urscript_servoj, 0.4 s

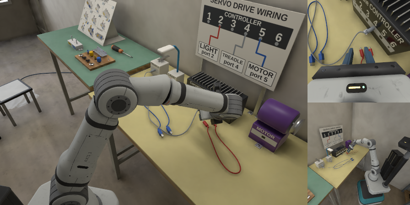R joints 62 24 93 45 66 -104, 453 -424 66, 61 24 -76, 38 -93 0, 32. Torso joints 264. Base. Camera -245 -354 681, 76 17 -63, 20 -98 -1
servoj([1.0764, 0.4125, 1.6173, 0.7870, 1.1591, -1.8134])
rq_move(180)
set_torso([0.264])
set_base([0.000, 0.000, 0.0000])

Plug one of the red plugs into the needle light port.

servoj([1.0972, 0.4873, 1.5517, 0.7861, 1.2421, -1.9198])
set_base([0.000, 0.000, -0.0003])
